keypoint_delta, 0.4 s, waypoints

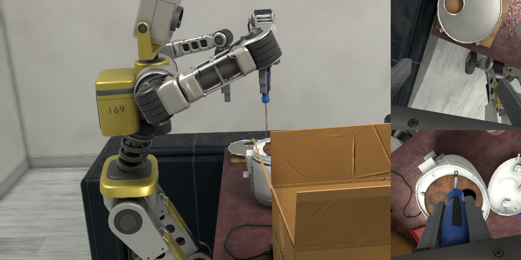R 183 468 1675, 0 100 -3, 42 3 91, 24. L 74 576 2019, 0 100 0, 6 0 -100, 110. Base. Camera 817, -2 33 94, 100 7 0

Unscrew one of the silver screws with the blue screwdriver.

R501521501508500520488499477 L500500500 B500500500
